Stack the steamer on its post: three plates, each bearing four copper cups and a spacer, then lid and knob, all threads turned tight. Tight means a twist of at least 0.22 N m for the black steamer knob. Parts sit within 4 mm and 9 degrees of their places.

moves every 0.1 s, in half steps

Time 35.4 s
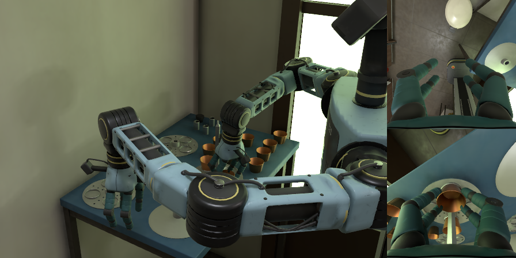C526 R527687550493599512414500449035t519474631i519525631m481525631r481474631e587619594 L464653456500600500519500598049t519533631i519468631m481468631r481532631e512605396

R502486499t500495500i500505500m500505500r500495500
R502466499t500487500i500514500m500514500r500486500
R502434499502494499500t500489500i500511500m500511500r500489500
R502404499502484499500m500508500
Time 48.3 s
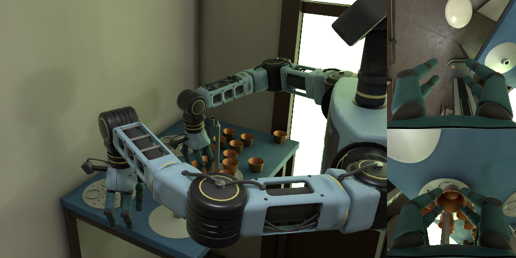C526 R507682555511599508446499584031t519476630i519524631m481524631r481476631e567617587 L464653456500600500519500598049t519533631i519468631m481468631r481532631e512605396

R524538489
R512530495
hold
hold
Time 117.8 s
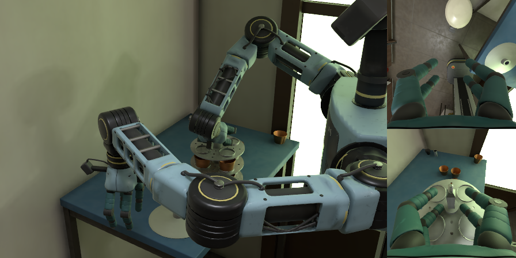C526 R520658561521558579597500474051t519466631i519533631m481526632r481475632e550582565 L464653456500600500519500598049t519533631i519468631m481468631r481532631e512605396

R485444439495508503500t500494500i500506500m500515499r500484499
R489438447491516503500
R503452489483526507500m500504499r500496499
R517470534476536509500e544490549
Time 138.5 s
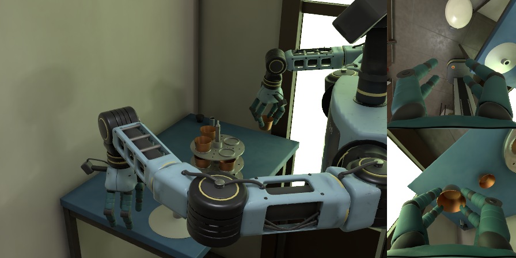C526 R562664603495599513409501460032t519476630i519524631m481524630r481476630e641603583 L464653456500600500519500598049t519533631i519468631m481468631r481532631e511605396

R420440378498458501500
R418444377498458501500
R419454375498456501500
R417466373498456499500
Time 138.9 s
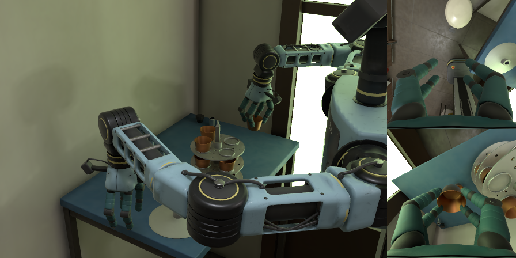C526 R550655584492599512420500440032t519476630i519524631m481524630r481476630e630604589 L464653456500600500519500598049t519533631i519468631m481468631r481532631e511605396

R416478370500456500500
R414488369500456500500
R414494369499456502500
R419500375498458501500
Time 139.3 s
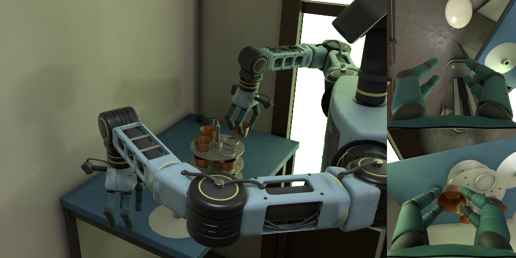C526 R537653565490599510436501423032t519476630i519524631m481524630r481476630e609606596 L464653456500600500519500598049t519533631i519468631m481468631r481532631e511605396

R433508396498464501500e375514504
R452520423498474501500e409510497
R474532455498484501500
R491538476
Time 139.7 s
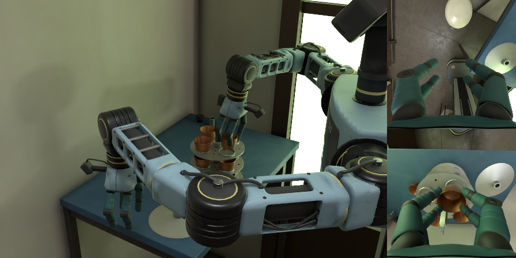C526 R528655551489599507449501414032t519476630i519524631m481524630r481476630e593608596 L464653456500600500519500598049t519533631i519468631m481468631r481532631e511605396

R498530491
hold
hold
hold
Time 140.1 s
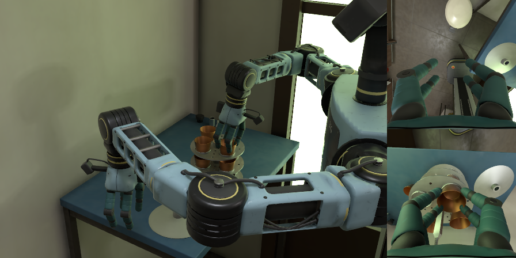C526 R527659550488599507451500413032t519476630i519524631m481524630r481476630e592609596 L464653456500600500519500598049t519533631i519468631m481468631r481532631e511605396

hold
R501500498t500505499i500491498m500492498r500509498
Rt500502499i500497499m500497499r500503499
Rt500499500i500501500m500501500r500499500
R502498499t500497500i500503500m500503500r500497500
R502484499t500495500i500505500m500505500r500495500
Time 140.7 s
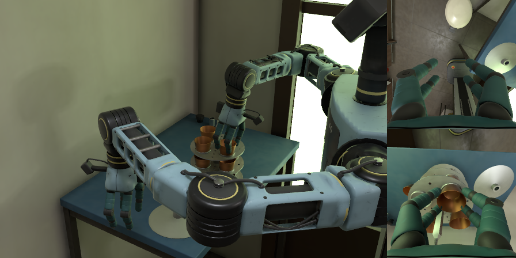C526 R527659550488599506451500413037t519474630i519527631m481526631r481474631e592609596 L464653456500600500519500598049t519533631i519468631m481468631r481532631e511605396

R502464499t500493500i500507500m500507500r500493500
R502430499502496501500
R502402501502490501500i500503500
R504386520502482501500
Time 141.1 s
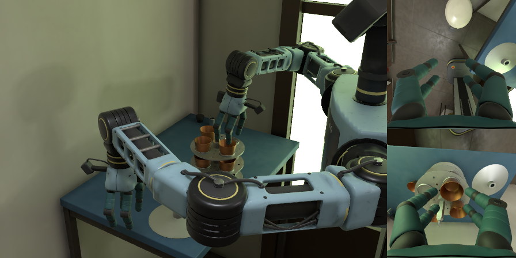C526 R527648550487599507453500412048t519468630i519532631m481532631r481468631e592607596 L464653456500600500519500598049t519533631i519468631m481468631r481532631e511605396

R509386545500474500500t499500501
R516412584500468500500
R523444616500466500500
R527474640501468498500
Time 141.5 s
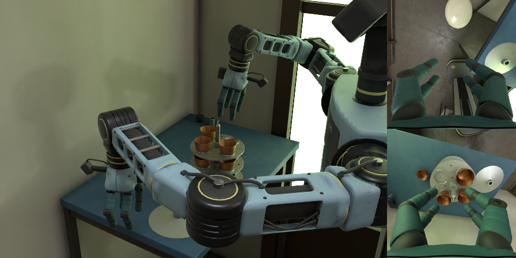C526 R529635563486599504468499405048t518468631i519532631m481532631r481468631e599605596 L464653456500600500519500598049t519533631i519468631m481468631r481532631e511605396

R528490649502470499500
R527500652502470499500e573504493
R526512648502468501500e561506493
R524544628502466501500e550508492
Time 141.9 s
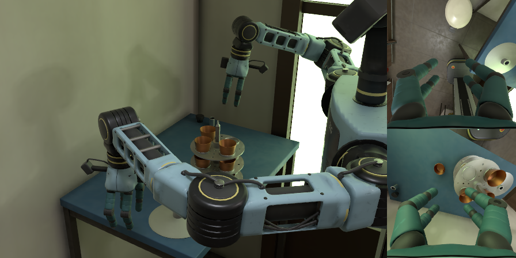C526 R532636586486599501485499401048t518468631i519532631m481532631r481467631e611605595 L464653456500600500519500598049t519533631i519468631m481468631r481532631e511605396

R521580603504464501500e545508491
R515614567504466501500
R510636536504468501500
R505648512504470501500
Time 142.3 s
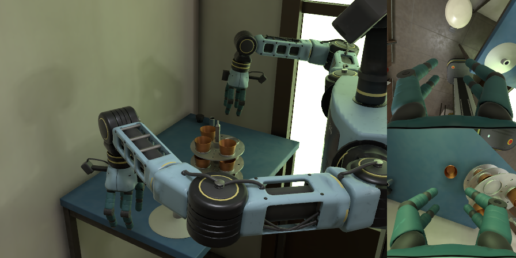C526 R534653597486599499503499400048t518468631i519532631m481532631r481467631e618606594 L464653456500600500519500598049t519533631i519468631m481468631r481532631e511605396

R504654501502470501500
R504654499502470501500
R505650497502470501500
R504632499502474501500
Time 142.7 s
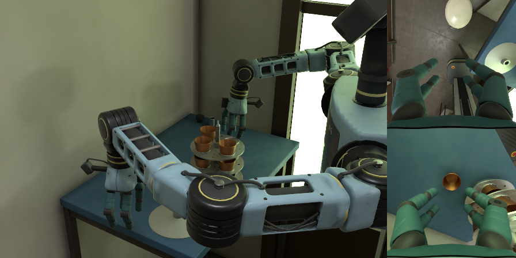C526 R534677598487599497519499402048t518468631i519532631m481532631r481467631e617606594 L464653456500600500519500598049t519533631i519468631m481468631r481532631e511605396

R503610497502478501500
R503572497
hold
hold
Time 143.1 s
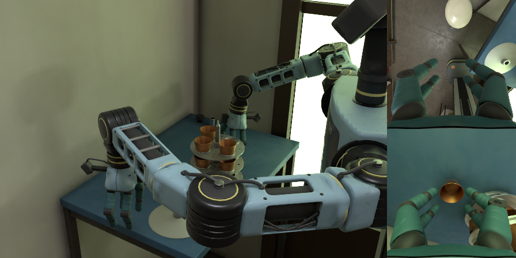C526 R534688598487599496526500404048t518468631i519532631m481532631r481467631e614608595 L464653456500600500519500598049t519533631i519468631m481468631r481532631e511605396

hold
hold
hold
R502512499
R502526499
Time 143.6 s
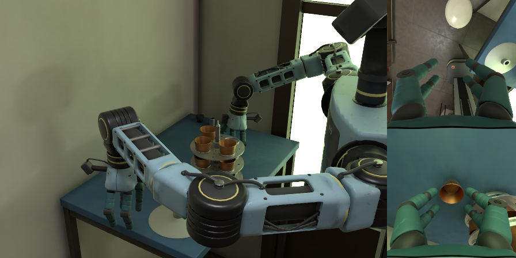C526 R534689598486599496526500404048t518468631i519532631m481532631r481467631e614608595 L464653456500600500519500598049t519533631i519468631m481468631r481532631e511605396

R503536497
R503536497
R503526497
hold
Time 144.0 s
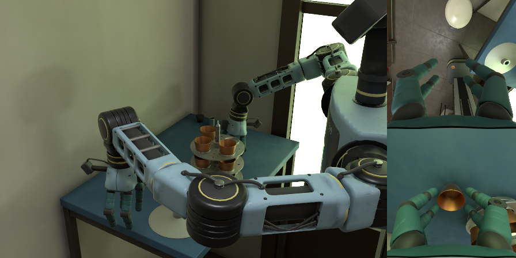C526 R534694597487599496526500404048t518468631i519532631m481532631r481467631e612609595 L464653456500600500519500598049t519533631i519468631m481468631r481532631e511605396

hold
hold
R501498498
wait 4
R499498498
hold
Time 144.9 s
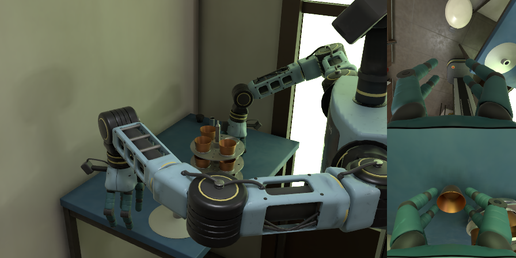C526 R534695597487599497526500404048t518468631i519532631m481532631r481467631e612609595 L464653456500600500519500598049t519533631i519468631m481468631r481532631e511605396

hold
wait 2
R503496497t500505500i500490501m500490501r500511501
hold
R502496499t500505500i500495500m500495500r500505500
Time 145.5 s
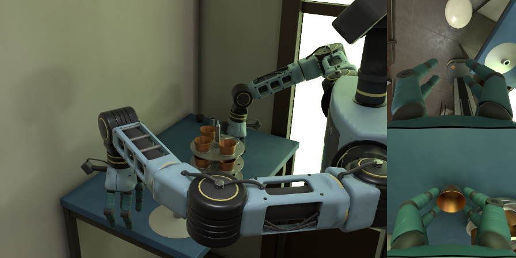C526 R534695597487599497526500404039t518471631i519526632m481526631r481474631e612609595 L464653456500600500519500598049t519533631i519468631m481468631r481532631e511605396

R501490498t500506500m500496500
R501462498t500503499i500498499m500499499r500502499
R503426497500498500500t500503499i500491498m500493498r500508498
R514392490500496500500t500505498i500486497m500488497r500513497
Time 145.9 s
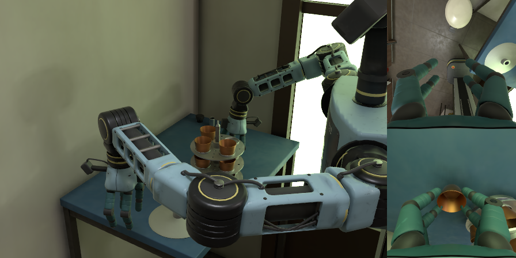C526 R534691598486599497526500404035t518474631i519525631m481525631r481475631e613608595 L464653456500600500519500598049t519533631i519468631m481468631r481532631e511605396

R526372477500490500500t500508498i500484496m500485496r500515496e552486488
R536362463500484500500e557488484
R541364448498480499500r500515496e558494482
R528376427498476499500m500488497r500514496
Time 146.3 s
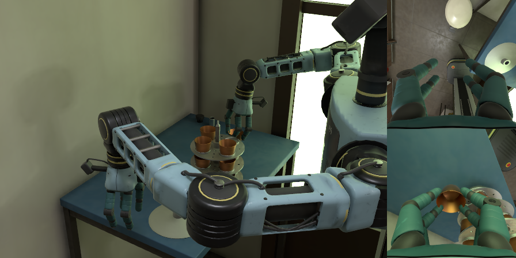C526 R538670593486599496533501405032t518475631i519523631m481522631r481476631e622605593 L464653456500600500519500598049t519533631i519468631m481468631r481532631e511605396

R508392406499474498500
R477416389499474498500
R454440384499476498500
R451470399498480499500
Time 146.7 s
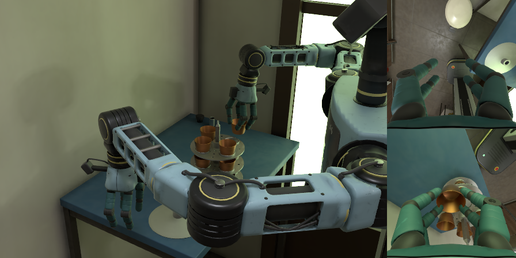C526 R537656578487599494545500411032t519475631i519523631m481522631r481476631e620605593 L464653456500600500519500598049t519533631i519468631m481468631r481532631e511605396

R459494423498484499500
R477518453
R491530474
R499528489
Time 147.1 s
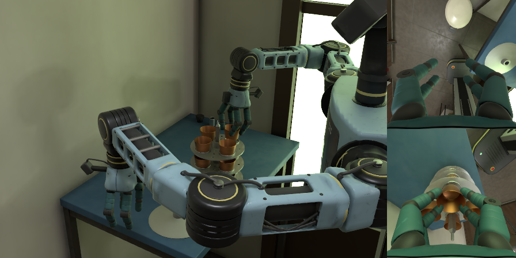C526 R532657569488599493551500414032t519475631i519523631m481522631r481476631e612606595 L464653456500600500519500598049t519533631i519468631m481468631r481532631e511605396

hold
hold
hold
hold
R502500499t500506498i500490497m500491497r500511497
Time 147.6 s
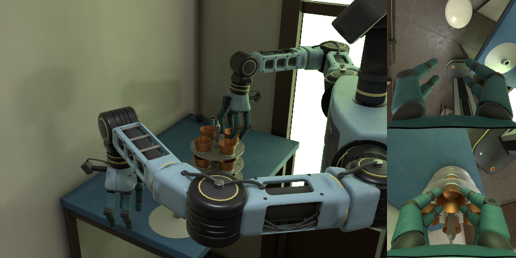C526 R532659568488599492551500414032t519475631i519523631m481523631r481476631e612606595 L464653456500600500519500598049t519533631i519468631m481468631r481532631e511605396

Rt500502499i500497499m500497499r500504499
R501500498502500501500t500499500i500501500m500501500r500499500
R501498498t500497500i500503500m500503500r500497500
R501486496t500495500i500505500m500505500r500495500
R502470501t500492500i500509500m500509500r500493500
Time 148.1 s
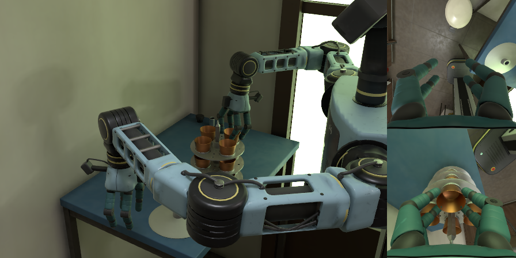C526 R532659568488599493551500414039t519472630i519527631m481526631r481473631e612606595 L464653456500600500519500598049t519533631i519468631m481468631r481532631e511605396

R501452517503496497500t500495501i500507500m500507500
R498446541505488489500t500498501i500504500r500497500
R492456575512480481500i500501500
R489476605518470474500
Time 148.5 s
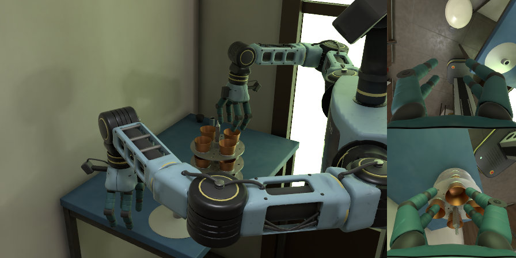C526 R531652574492600495555500416049t519467631i519533631m481532631r481468631e609606596 L464653456500600500519500598049t519533631i519468631m481468631r481532631e511605396

R485494625524466470500
R487506634526462468500
R488518634530462469500
R489530633532460470500
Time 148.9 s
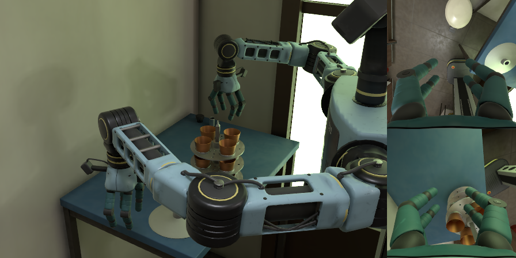C526 R529652594508599507570500429049t519467631i519533631m481533631r481468631e601607596 L464653456500600500519500598049t519533631i519468631m481468631r481532631e511605396

R490540631533460473500
R490550629535460473500e454510499
R488554628537462476500e459508498
R488556628540460479500
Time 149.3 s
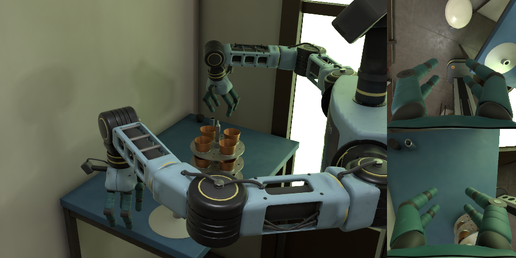C526 R527659615518595526583499445049t519467631i519533631m481533631r481468631e594609596 L464653456500600500519500598049t519533631i519468631m481468631r481532631e512605396

R489556626541460481500
R491556627541460483500
R491558627542460486500
R493558627542460486500
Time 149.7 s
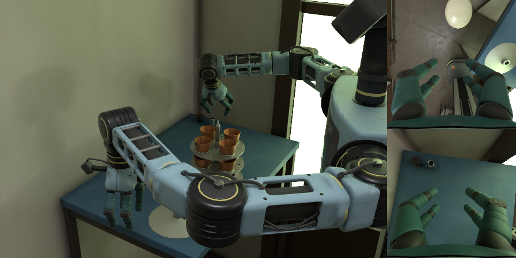C526 R525668636520586548593499463049t519467631i519533631m481533631r481468631e589611595 L464653456500600500519500598049t519533631i519468631m481468631r481532631e512605396

R491558627543458488500
R491558627543458490500
R491558625544458492500
R492556621543460496500
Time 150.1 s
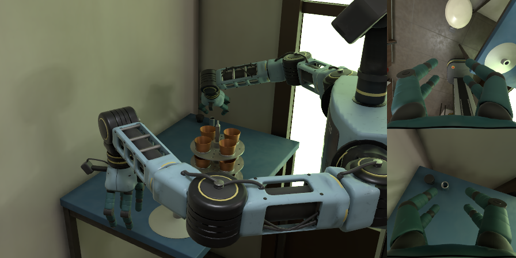C526 R522677656512572568598499483049t519467631i519533631m481533631r481468631e585615594 L464653456500600500519500598049t519533631i519468631m481468631r481532631e512605396

R494548603537464496500
R496538582530470499500
R499522552521480500500
hold
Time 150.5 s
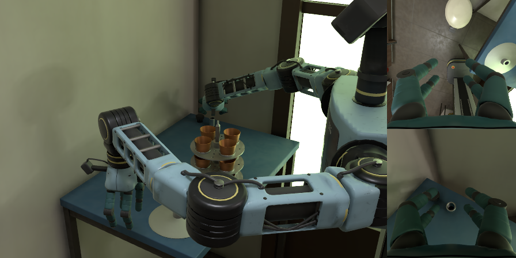C526 R521684671502560580600500498049t519467631i519533631m481533631r481468631e582620592 L464653456500600500519500598049t519533631i519468631m481468631r481532631e512605396

hold
hold
hold
hold
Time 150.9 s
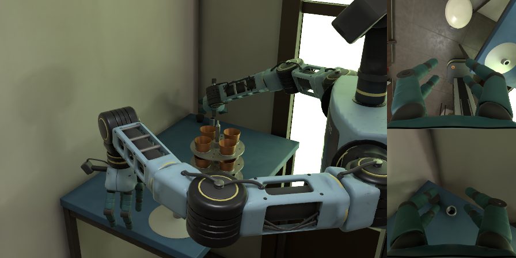C526 R521684673499557582600500501049t519467631i519533631m481533631r481468631e582621592 L464653456500600500519500598049t519533631i519468631m481468631r481532631e512605396

R501514498t500503499i500496499m500496499r500504499
R501530498t500512497i500482496m500483496r500517496
R501540496t500504499i500493499m500494499r500506499
R501542496t500513497i500481495m500481495r500519495
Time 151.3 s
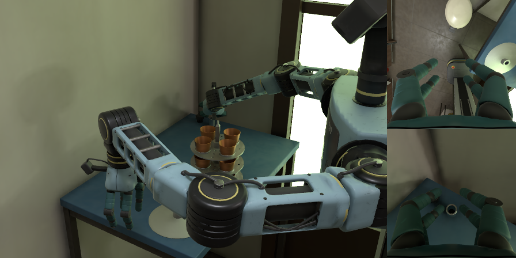C526 R521689673499557582600500501031t519475630i519522629m481523629r481478629e580622591 L464653456500600500519500598049t519533631i519468631m481468631r481532631e512605396

R501530496t500497502i500506502m500505502r500494502
hold
Rt500493502m500510503r500489503
Rm500505501r500495501
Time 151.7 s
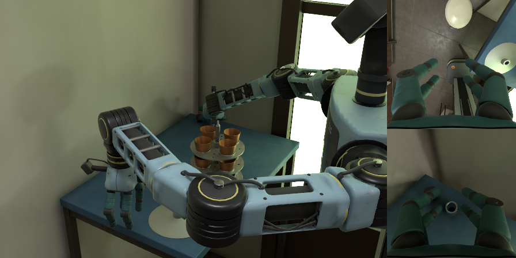C526 R521692673499557582600500501038t519472631i519527631m481527631r481472631e578625590 L464653456500600500519500598049t519533631i519468631m481468631r481532631e512605396

Rm500502500
R503496497
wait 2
Rm500491500r500507500
Rm500492501r500509501
Rm500492501r500509501
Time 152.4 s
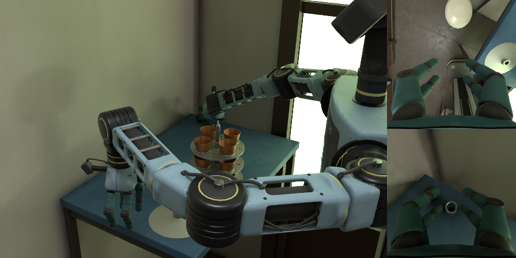C526 R521692673499557582600500501040t519472631i519528631m481523631r481476631e579624590 L464653456500600500519500598049t519533631i519468631m481468631r481532631e512605396

Rm500492500r500508500
hold
Rm500495499r500506499
Rm500492498r500509498
